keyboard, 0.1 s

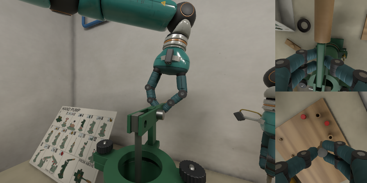R 347 199 257, -9 99 6, 79 4 61, 6, tips 0 -13 145, 12 10 146, -12 11 146. L 63 37 259, -22 98 -2, 88 19 -44, 5, tips 0 11 145, 12 -11 146, -12 -11 146. Base. Head 25 0. Camera 357, 0 0 100, 100 0 0

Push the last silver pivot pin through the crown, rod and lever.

R> a18 r13 s13 i3 q2 j5 x6 L> x5
